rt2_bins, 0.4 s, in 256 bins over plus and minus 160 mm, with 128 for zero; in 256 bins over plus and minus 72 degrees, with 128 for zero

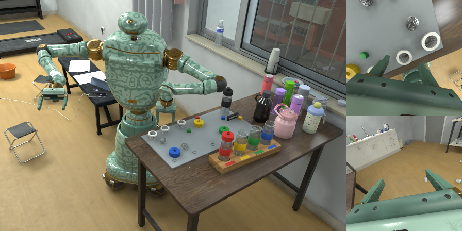R 558 -311 975, 92 25 -30, 26 -97 -1, 110. L 337 247 839, 0 0 -100, 7 -100 0, 76. Base. Camera 1816 488 1840, -84 -11 -54, -17 98 6

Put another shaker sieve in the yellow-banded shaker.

0 128 128 128 128 128 128 0 127 128 100 128 128 128 78 128 128 128
